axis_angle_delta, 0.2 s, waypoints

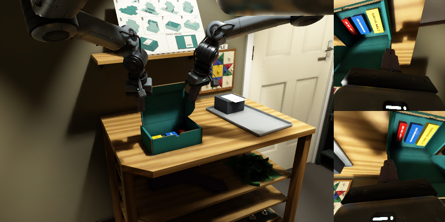R 586 -91 970, 34 12 -93, -33 94 0, 2. L 583 133 970, 33 -12 -94, 33 94 0, 2. Base. Camera -293 367 1308, 87 -34 -37, -37 -93 -3

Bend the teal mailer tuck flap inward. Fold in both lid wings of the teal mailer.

right position: -0.4 1.1 -0.2; rotation: 0.04 -0.06 -1.00 13.0; gripper: 0.0
left position: -0.4 -1.0 -0.2; rotation: -0.01 -0.08 1.00 13.0; gripper: 0.0
base: 0.0 0.0 0.0
